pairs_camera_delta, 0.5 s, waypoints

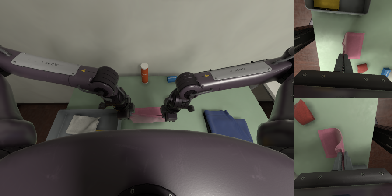R 103 103 577, -13 46 88, 0 89 -46, 6. L -94 89 551, 13 46 88, 0 -88 47, 3. Base. Head 0 62. Camera 843, 0 -47 -88

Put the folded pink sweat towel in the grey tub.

R: position x=+1 y=+2 z=+0 rotation rx=-0.1 ry=+0.2 rz=+0.0 grip=-2 | L: position x=+0 y=+3 z=+1 rotation rx=-0.1 ry=+0.0 rz=+0.2 grip=-3 | base forward=+0 left=+0 turn_left=+0.0 | head pan=-0.6 tilt=+0.0
